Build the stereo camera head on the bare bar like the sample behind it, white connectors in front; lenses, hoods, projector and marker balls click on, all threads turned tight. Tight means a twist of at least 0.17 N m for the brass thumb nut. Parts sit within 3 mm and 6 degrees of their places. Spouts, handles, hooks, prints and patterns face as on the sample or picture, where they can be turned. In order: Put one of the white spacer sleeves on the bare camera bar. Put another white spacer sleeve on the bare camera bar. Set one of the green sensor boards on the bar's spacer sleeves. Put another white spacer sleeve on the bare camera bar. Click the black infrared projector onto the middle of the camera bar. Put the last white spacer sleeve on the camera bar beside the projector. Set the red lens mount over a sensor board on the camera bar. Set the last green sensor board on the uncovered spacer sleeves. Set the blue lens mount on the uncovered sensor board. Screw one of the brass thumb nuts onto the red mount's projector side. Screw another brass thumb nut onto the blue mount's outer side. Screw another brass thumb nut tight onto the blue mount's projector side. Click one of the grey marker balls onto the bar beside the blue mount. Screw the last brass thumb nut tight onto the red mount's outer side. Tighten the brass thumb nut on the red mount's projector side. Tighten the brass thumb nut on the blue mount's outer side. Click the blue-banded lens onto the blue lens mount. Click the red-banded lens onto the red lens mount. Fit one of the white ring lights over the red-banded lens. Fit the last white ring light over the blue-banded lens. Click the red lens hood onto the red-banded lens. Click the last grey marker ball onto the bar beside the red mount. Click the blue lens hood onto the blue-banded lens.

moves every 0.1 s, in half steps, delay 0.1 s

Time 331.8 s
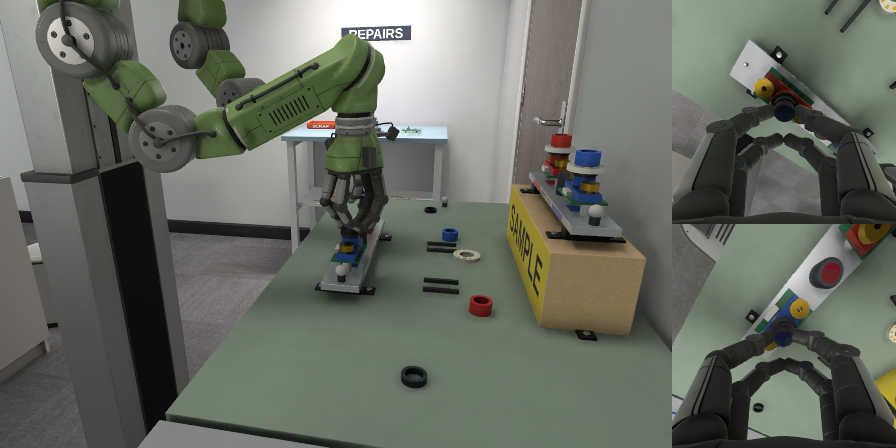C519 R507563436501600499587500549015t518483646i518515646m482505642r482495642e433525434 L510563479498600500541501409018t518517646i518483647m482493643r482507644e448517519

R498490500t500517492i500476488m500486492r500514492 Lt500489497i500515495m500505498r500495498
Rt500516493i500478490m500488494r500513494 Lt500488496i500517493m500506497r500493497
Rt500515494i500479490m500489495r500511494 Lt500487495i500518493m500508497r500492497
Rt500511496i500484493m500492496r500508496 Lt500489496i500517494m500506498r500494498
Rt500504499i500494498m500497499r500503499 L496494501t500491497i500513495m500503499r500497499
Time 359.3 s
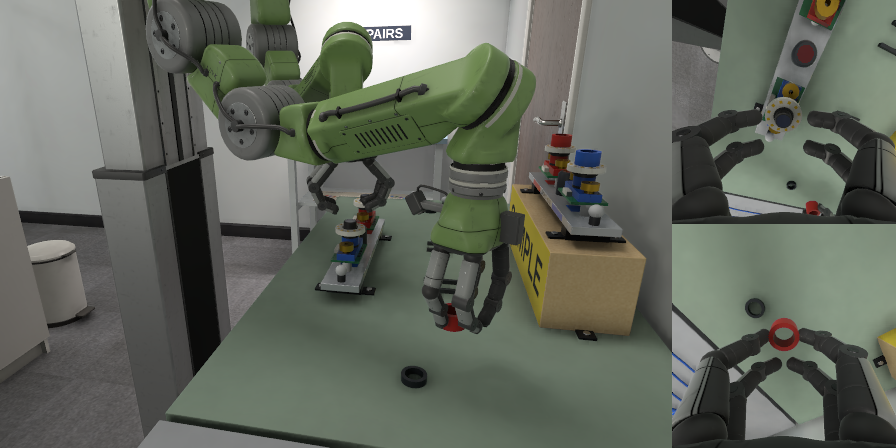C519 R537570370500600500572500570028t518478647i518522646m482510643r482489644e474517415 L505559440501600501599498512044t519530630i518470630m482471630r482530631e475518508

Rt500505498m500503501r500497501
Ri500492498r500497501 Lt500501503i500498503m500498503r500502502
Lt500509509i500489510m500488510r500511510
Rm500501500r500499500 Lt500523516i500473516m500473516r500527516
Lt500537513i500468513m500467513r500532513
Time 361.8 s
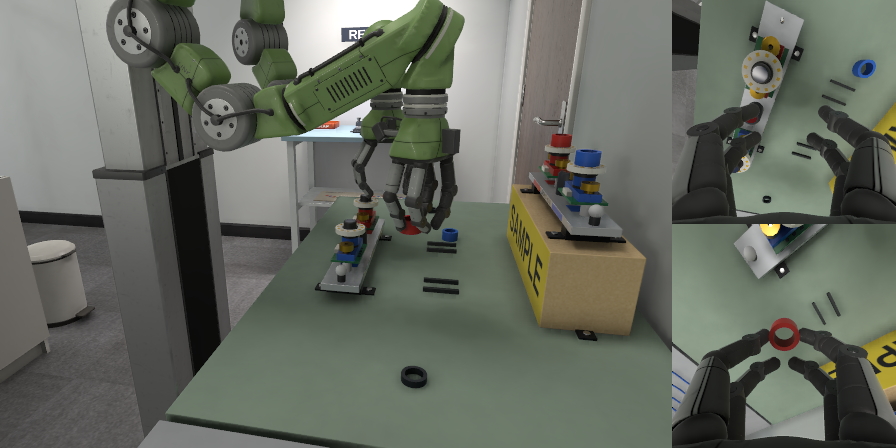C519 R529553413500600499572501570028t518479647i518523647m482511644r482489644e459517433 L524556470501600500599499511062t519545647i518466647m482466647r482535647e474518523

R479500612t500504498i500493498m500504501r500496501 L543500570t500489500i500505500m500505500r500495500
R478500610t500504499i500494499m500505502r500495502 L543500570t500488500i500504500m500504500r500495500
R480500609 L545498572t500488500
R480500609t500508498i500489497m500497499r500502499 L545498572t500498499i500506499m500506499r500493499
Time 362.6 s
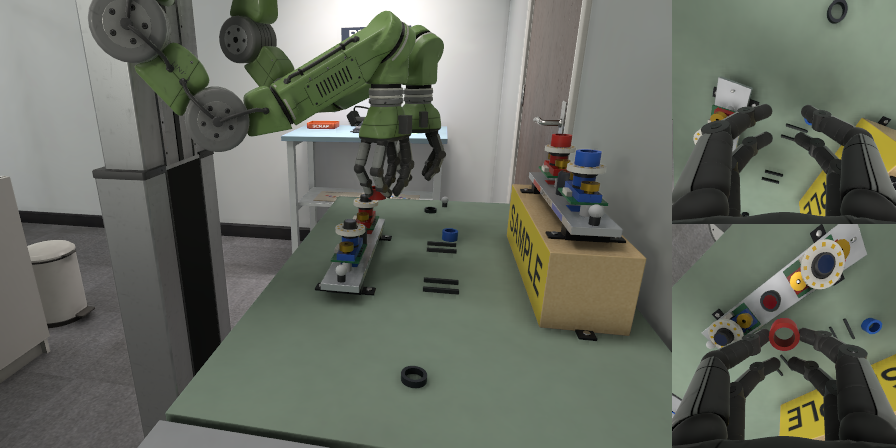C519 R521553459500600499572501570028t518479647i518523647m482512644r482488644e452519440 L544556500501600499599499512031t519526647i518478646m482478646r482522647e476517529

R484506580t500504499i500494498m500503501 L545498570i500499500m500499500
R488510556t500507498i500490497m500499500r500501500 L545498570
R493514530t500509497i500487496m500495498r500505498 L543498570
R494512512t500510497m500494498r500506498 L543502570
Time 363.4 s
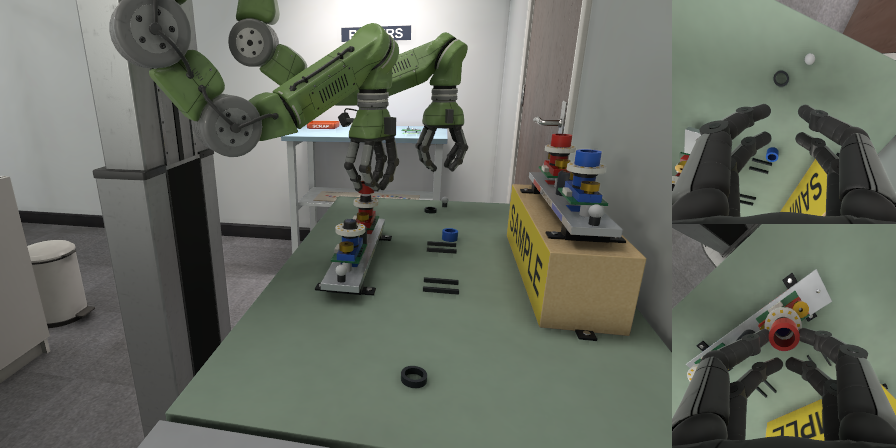C519 R517556478500600500572500570028t518479647i518523646m482509643r482491643e454522444 L564559530500600499599500511030t519523647i518477647m482477646r482523647e489513533

Rt500505498i500492498m500505501r500495501e493462496 L536582557
Rt500504499i500493498m500504501r500496501e493462496 L526568543
Rt500507498i500491497m500501500r500500501e493462496 L514542524
Rt500510497i500486496m500494498r500505498e493462496 L504520509
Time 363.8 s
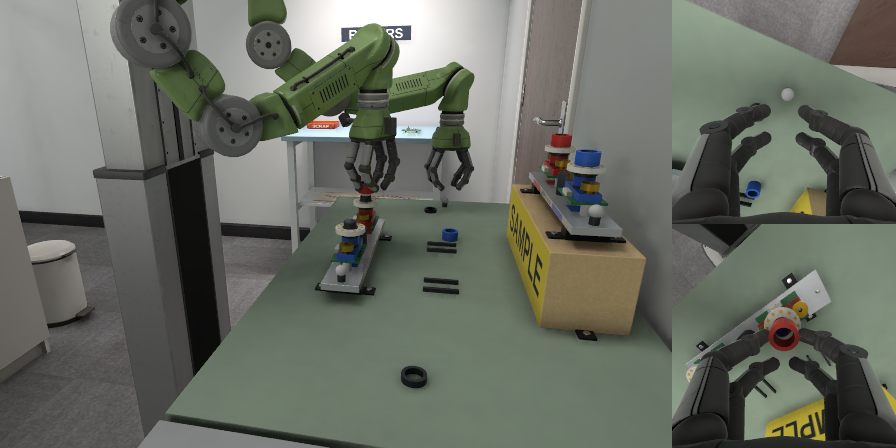C519 R518556478500600500572500570029t518478647i518523646m482514645r482486644e454522444 L572575543500600499599500511030t519523647i518477647m482477646r482523647e495516536

Rt500512496i500484495m500492497r500508497e493462496
Rt500511497m500494498r500506498e493462496 L498500499500500500500
Rt500510497i500486496m500499500r500501500
Rt500508498i500489497m500503502r500497502
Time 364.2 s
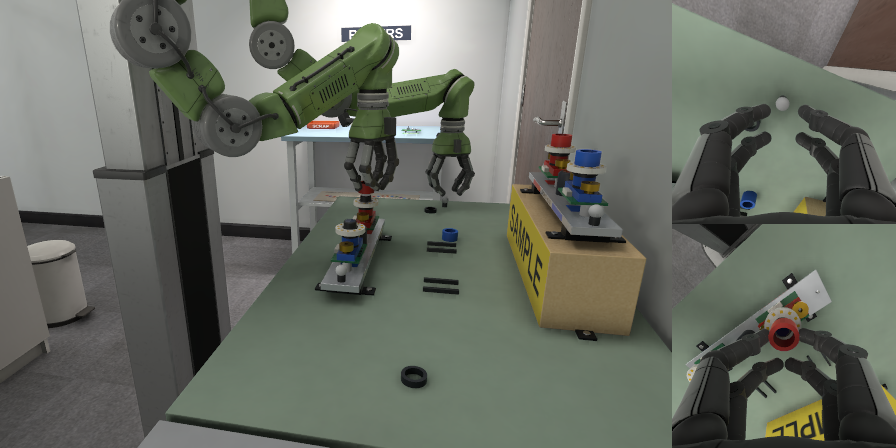C519 R517556478500600500572499570028t518479647i518522646m482507642r482492642e454522444 L573577544500600500599500512030t519523647i518477647m482477646r482523647e496516537

Rt500506498i500491498m500505502r500495502e493462496
Rt500505498i500493498m500506502r500494502e493462496
R497500497t500504499i500494499m500506502r500494502 L497496497
Ri500495499 L497496495
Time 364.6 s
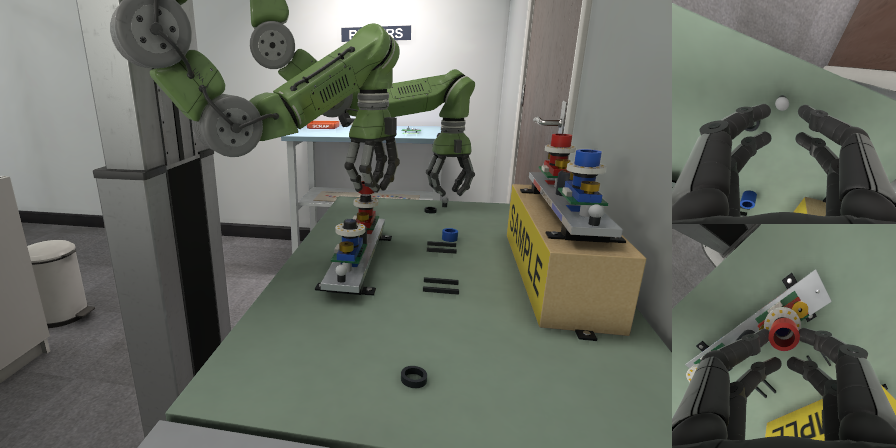C519 R518556478500600500572500570029t518478647i518523647m482513645r482487645e454522444 L573578544500600500599500512030t519523647i518477647m482477646r482523647e496516537

Rt500506499i500492498m500500499r500500499
Rt500506498i500491497m500498499r500502499
hold
Ri500492498
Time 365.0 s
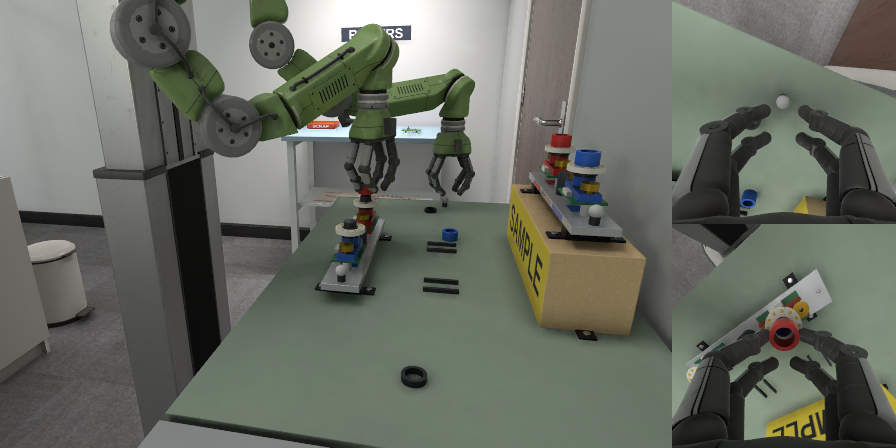C519 R518557478500600500572500570028t518478647i518523647m482514645r482486645e454522444 L573577544500600500599500512030t519523647i518477647m482477646r482523647e496516536

Ri500491498
Rt500508498i500489497m500498499r500502499
hold
hold
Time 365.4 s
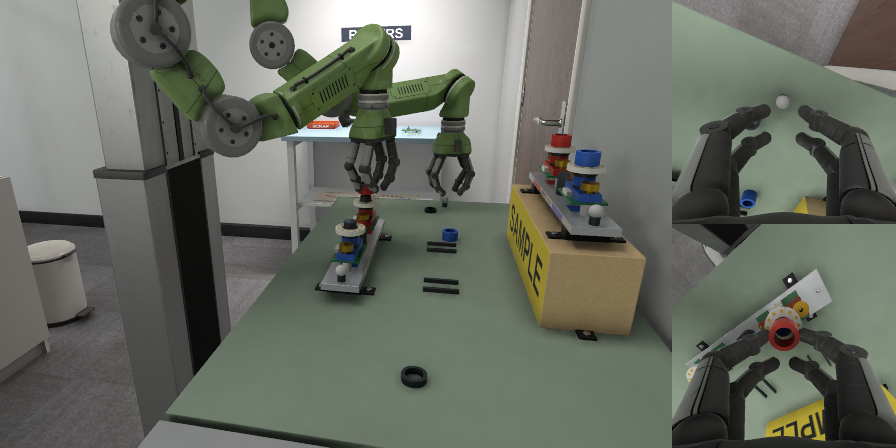C519 R518557478500600500572500570028t518479647i518523647m482512644r482487644e454522444 L573577544500600500599500512030t519523647i518477647m482477646r482523647e496516537

R496500499500500502500t500507498 L498502500
R495502497499500504500t500506498i500490497m500501501r500499501 L496506501
R495506497i500491498 L496512501
R498510499i500492498m500502501r500498501 L496520499
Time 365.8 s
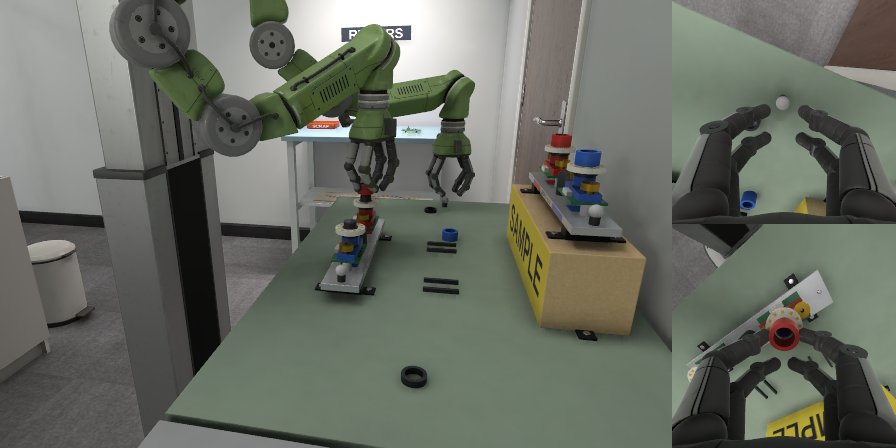C519 R517557477498600500571501570028t518478647i518523647m482512644r482488644e454521444 L573578544500600500599500511030t519523647i518477647m482477646r482523647e496517537

R498510499t500505499e498502499 L496524499
R498508500i500493498m500502501r500498501e498498499 L496524499502500500500t500497500i500503500m500503500r500497500
Rt500504499e500498498 L498516499t500494500i500505500m500505500r500495500
Ri500494498m500502500r500498500 L498508499i500505500r500495500
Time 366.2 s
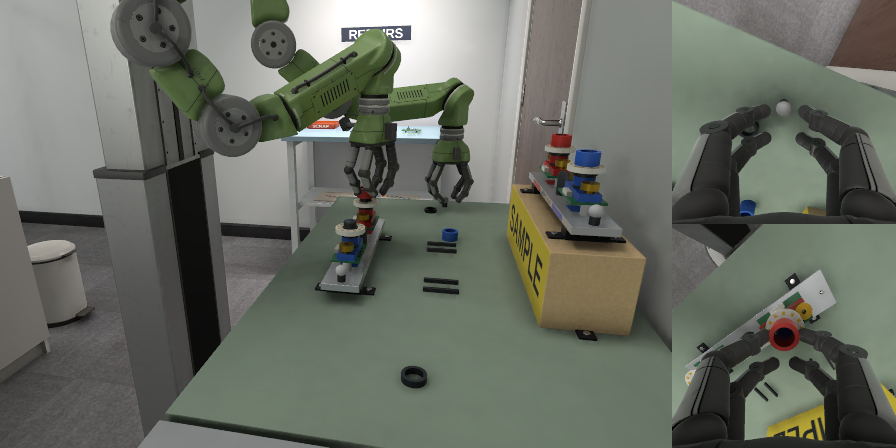C519 R517559478498600500572501570029t518478647i518523647m482514645r482486645e454522443 L573584544500600500599500512027t519521647i518478647m482478646r482521647e496518536

Rt500504499i500495499m500502501r500498501 Lt500494500i500505500m500505500r500495500
Rt500503499m500503501r500497501 Li500505500m500505500r500495500
Rt500504498m500501500r500499500 Lt500499500i500501500m500501500r500498500
R498500499t500504499 Lt500494497i500508497m500507497r500492497
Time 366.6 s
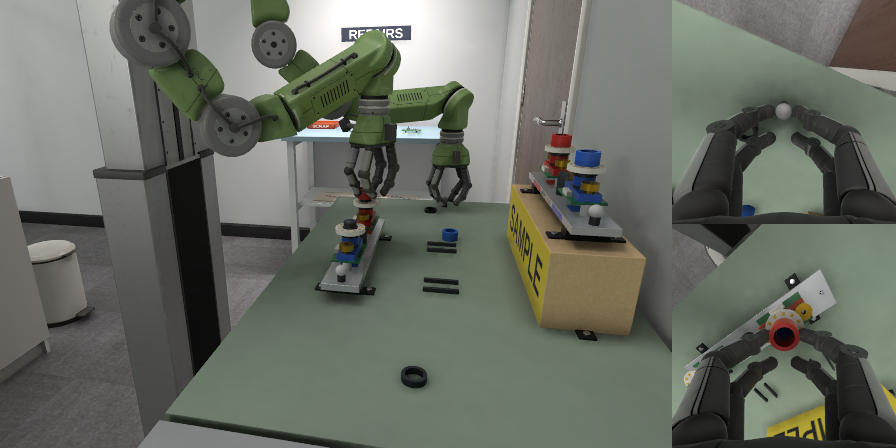C519 R517559478498600500572501570029t518478647i518523647m482516646r482484646e454522443 L573584544500600500599500512017t519516647i518483647m482484647r482516647e496518536

Ri500493498 Lt500489495i500515493m500514494r500486493
Rt500507498i500488496m500495498r500505498 Lt500486494i500520491m500517492r500483492
Rt500508497i500487496m500494498r500506498 Lm500512495
Ri500488497 Lm500509496
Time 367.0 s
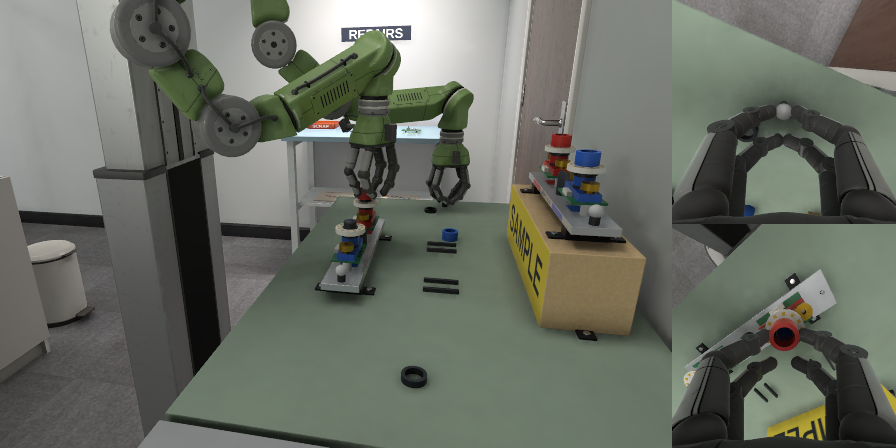C519 R517559478498600500572501570028t518478647i518523647m482514645r482486645e454522443 L573584544500600500599500512013t519514646i518485646m482494642r482505642e496518536

Rt500506498i500492498m500499500r500501500 Lr500491496
R498502499t500502500i500497500m500502501r500498501
R498506499t500499501i500501500m500503501r500497501
Rt500498500m500504500r500496500e495496497
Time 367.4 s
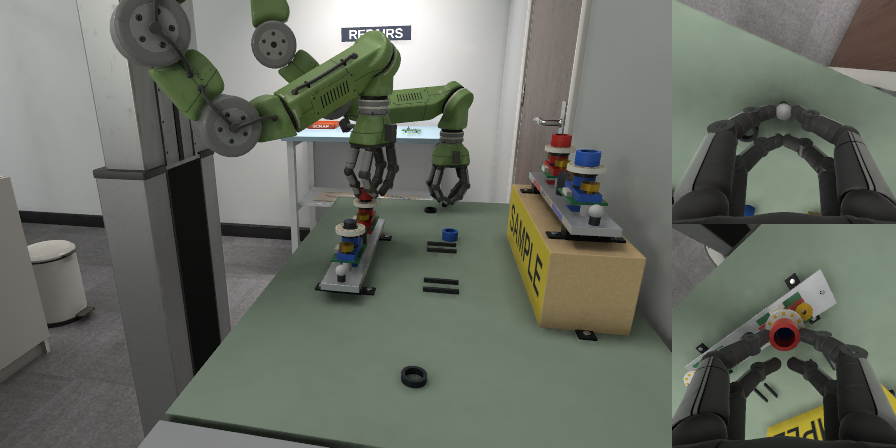C519 R517560477498600500571501570030t518478647i518524647m482512644r482488644e453522443 L573584544500600500599500512013t519514646i518485646m482494642r482505642e496518536

Rt500498499i500501499m500504500r500496500
R498496499t500497499i500502499m500504500r500496500e498488499 Le502502500
R498492499t500495500i500505500m500508501r500492501e498486499 Le502504500
R498484499t500496500i500505500m500509501r500491501
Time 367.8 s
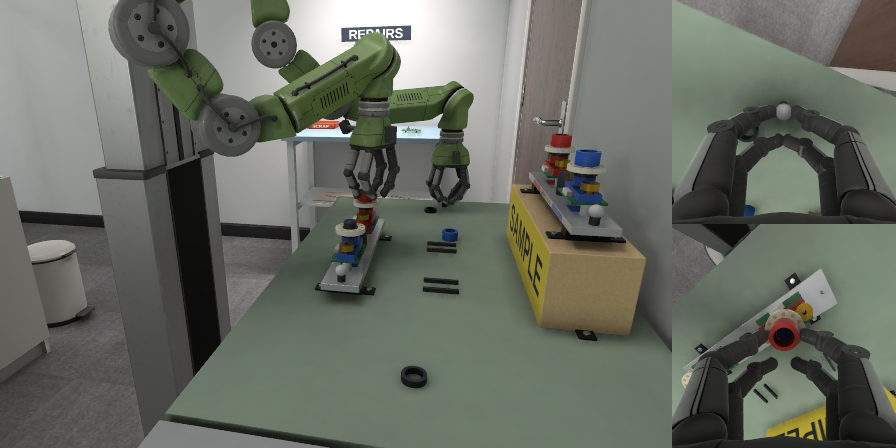C519 R517560477498600500571501570035t518475647i518525646m482517644r482483644e453520443 L573584544500600500599500512013t519514646i518485646m482494642r482505642e496518536

R498480499t500504500i500497500m500501502r500499502
R498480499
R498486500t500505500m500497501r500503501
R496492501t500505500i500496500m500496500r500504500
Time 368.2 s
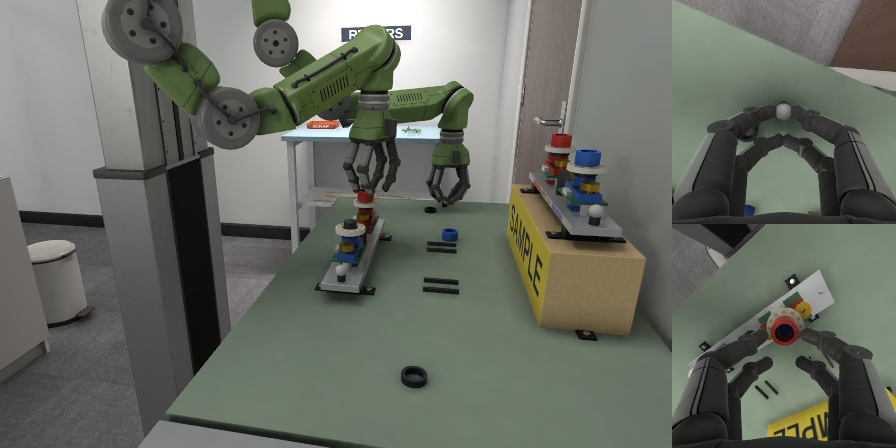C519 R517556477498600500572501570031t518477647i518525646m482520647r482480647e453518443 L573584544500600500599500512013t519514646i518485646m482494642r482505642e496518536

R493496504t500505500i500496500m500495500r500505500
R493500504t500505500i500496500m500495500r500505500
R493500504500500498500t500505500i500496500m500495500r500505500
R493500504t500505500i500496500m500495500r500505500
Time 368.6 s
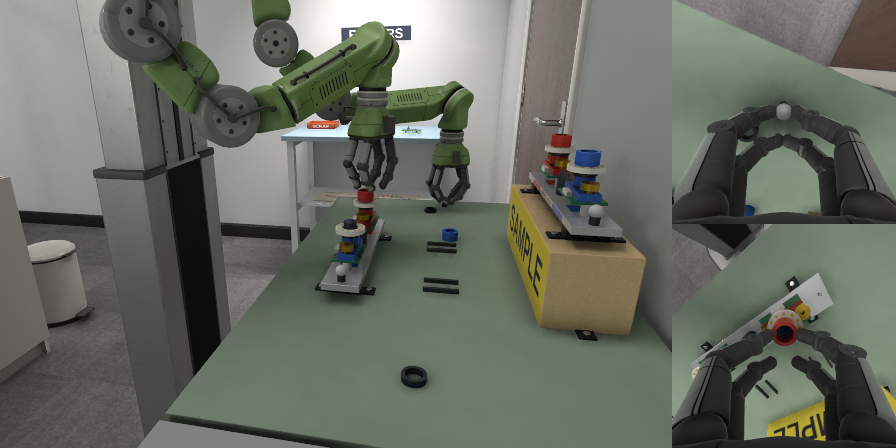C519 R516556478498600500572501570021t518483647i518520646m482515647r482485647e453518443 L573584544500600500599500512013t519514646i518485646m482494642r482505642e496518536

R493500504t500505500i500496500m500495500r500505500
R493500506t500505500i500496500m500495500r500505500
R493498506t500505500i500496500m500495500r500505500
R493498504t500505500i500496500m500495500r500505500
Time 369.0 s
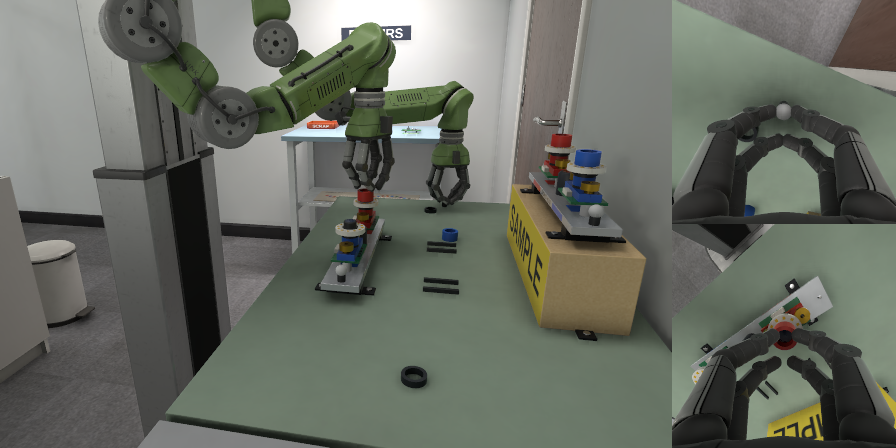C519 R515556479499600500571501570012t518489647i518516646m482510647r482490647e453518443 L573584544500600500599500512013t519514646i518485646m482494642r482505642e496518536

R493500504t500505500i500496500m500495500r500505500
R493500504t500504500i500496500
R495500503501500498500i500496500
R496504501i500495500
